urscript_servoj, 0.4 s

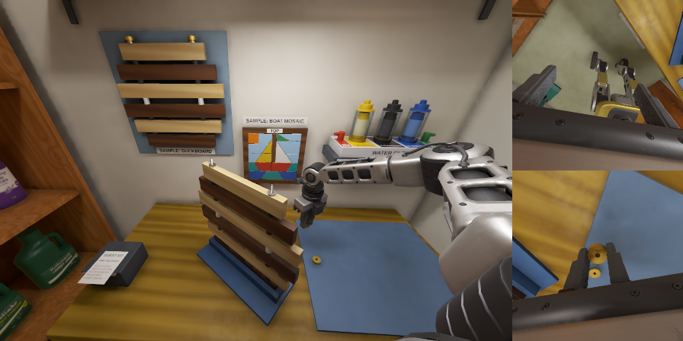R joints 93 71 -119 85 93 -64 15, 424 -460 99, 1 0 -100, -3 -100 0, 25. L joints 128 55 -89 113 -56 109 -116, 330 219 446, 0 0 -100, 0 -100 0, 110. Torso joints 480. Base. Head -32 29. Camera 117 -48 580, 74 -47 -48, -53 -85 0
servoj([1.6262, 1.2370, -2.0692, 1.4800, 1.6292, -1.1242, 0.2538]) # right
rq_move(198) # right
servoj([2.2310, 0.9551, -1.5615, 1.9717, -0.9813, 1.9067, -2.0192]) # left
rq_move(0) # left
set_torso([0.480])
set_base([0.000, 0.000, 0.0000])
set_head([-0.5595, 0.5001])

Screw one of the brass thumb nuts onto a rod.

servoj([1.7554, 1.1810, -1.9663, 1.5819, 1.6384, -1.3436, 0.1996]) # right
rq_move(255) # right
set_base([0.000, 0.000, -0.0003])
